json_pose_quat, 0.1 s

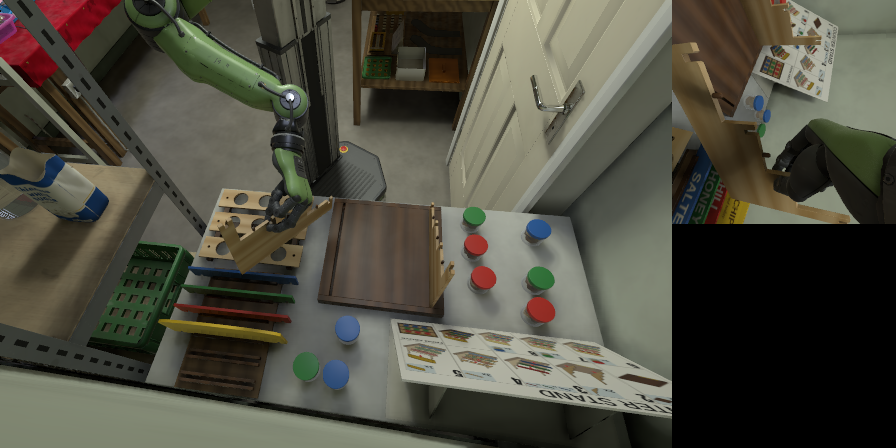R 386 -624 210, -16 -82 -55, 99 -16 -5, 1, tips 15 38 124, 25 53 126, 6 54 125, -10 37 59. Base. Camera 708 -792 741, -35 38 -85, 79 61 -6
{"arm": {"position": [0.386, -0.624, 0.210], "rotation": [0.290, 0.662, 0.579, -0.378], "gripper": 0.001, "thumb": [0.015, 0.038, 0.124], "index": [0.025, 0.053, 0.126], "middle": [0.006, 0.054, 0.125], "ring": [-0.010, 0.037, 0.059]}, "base": [0.000, 0.000, 0.000]}

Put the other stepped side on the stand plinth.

{"arm": {"position": [0.407, -0.607, 0.198], "rotation": [0.303, 0.628, 0.631, -0.340], "gripper": 0.000, "thumb": [0.017, 0.056, 0.118], "index": [0.022, 0.044, 0.122], "middle": [0.005, 0.048, 0.122]}}
